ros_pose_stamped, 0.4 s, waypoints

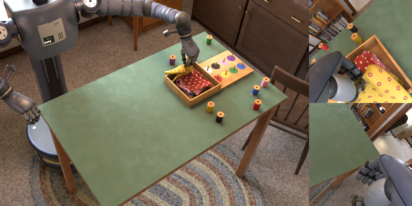R 472 -274 173, 8 5 -100, 81 57 9, 29, tips 15 25 124, 21 69 125, 4 69 125, -13 70 121, -27 72 110. L 545 493 143, -14 0 -99, -99 -1 14, 0, tips 16 -48 121, 19 -60 126, 3 -56 125, -12 -51 122, -27 -53 109. Base. Camera 1472 -431 1310, -51 41 -75, 59 81 4
right_pose: {position: {x: 0.4720, y: -0.2745, z: 0.1726}, orientation: {x: 0.460, y: 0.887, z: 0.039, w: 0.022}}
right_gripper: {position: 0.0294}
right_thumb: {thumb_x: 0.0151, thumb_y: 0.0246, thumb_z: 0.1241}
right_index: {index_x: 0.0211, index_y: 0.0690, index_z: 0.1254}
right_middle: {middle_x: 0.0038, middle_y: 0.0691, middle_z: 0.1249}
right_ring: {ring_x: -0.0128, ring_y: 0.0696, ring_z: 0.1213}
right_little: {little_x: -0.0273, little_y: 0.0719, little_z: 0.1095}
left_pose: {position: {x: 0.5453, y: 0.4931, z: 0.1427}, orientation: {x: 0.708, y: -0.703, z: -0.048, w: 0.051}}
left_gripper: {position: 0.0000}
left_thumb: {thumb_x: 0.0156, thumb_y: -0.0478, thumb_z: 0.1210}
left_index: {index_x: 0.0191, index_y: -0.0601, index_z: 0.1262}
left_middle: {middle_x: 0.0035, middle_y: -0.0559, middle_z: 0.1252}
left_ring: {ring_x: -0.0124, ring_y: -0.0508, ring_z: 0.1218}
left_little: {little_x: -0.0271, little_y: -0.0531, little_z: 0.1089}
base: {forward: 0.0000, left: 0.0000, turn_left: 0.000}

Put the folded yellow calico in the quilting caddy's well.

right_pose: {position: {x: 0.4721, y: -0.2747, z: 0.1725}, orientation: {x: 0.460, y: 0.887, z: 0.039, w: 0.022}}
right_gripper: {position: 0.0293}
right_thumb: {thumb_x: 0.0153, thumb_y: 0.0245, thumb_z: 0.1241}
right_index: {index_x: 0.0211, index_y: 0.0695, index_z: 0.1246}
right_ring: {ring_x: -0.0127, ring_y: 0.0697, ring_z: 0.1212}
right_little: {little_x: -0.0273, little_y: 0.0721, little_z: 0.1095}
left_pose: {position: {x: 0.5826, y: 0.4932, z: 0.1185}, orientation: {x: 0.707, y: -0.702, z: -0.061, w: 0.059}}
left_thumb: {thumb_x: 0.0182, thumb_y: -0.0674, thumb_z: 0.1108}
left_index: {index_x: 0.0195, index_y: -0.0398, index_z: 0.1182}
left_middle: {middle_x: 0.0044, middle_y: -0.0476, middle_z: 0.1212}
left_ring: {ring_x: -0.0124, ring_y: -0.0514, ring_z: 0.1218}
left_little: {little_x: -0.0270, little_y: -0.0531, little_z: 0.1089}
base: {forward: 0.0001, left: 0.0000, turn_left: 0.000}
